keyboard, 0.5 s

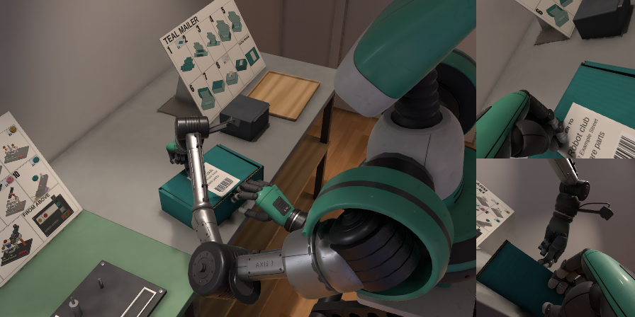R -8 852 838, -71 49 50, -40 -87 29, 21, tips 15 29 125, 21 64 126, 3 65 125, -12 65 122, -28 67 109. L -126 814 916, 3 100 -8, 36 -9 -93, 0, tips 15 -67 113, 22 -42 121, 5 -37 118, -10 -44 56, -22 -42 51. Base. Camera 1635, -1 64 77, 100 1 0

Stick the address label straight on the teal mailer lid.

R> x1 middle 1 0 0 L> d52 f2 s39
